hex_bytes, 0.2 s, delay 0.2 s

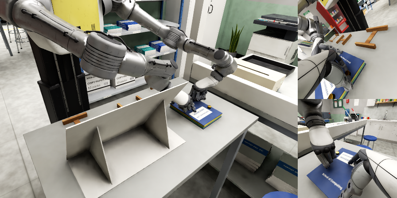R 199 527 757, 29 85 45, 81 3 -59, 70, tips 9 -10 132, 16 106 136, 7 47 81, -11 43 72. L 279 538 824, -3 100 -2, 96 4 27, 4, tips 17 -37 122, 18 -66 124, 7 -47 74, -11 -44 65. Base. Camera 565, 2 55 84, 100 -4 0

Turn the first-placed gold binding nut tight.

80080080080080080077E8008008007FF81D7F78008008008008008008027FE8057FC7E144FF017F781E8028027D77FE800800800800800800800800800
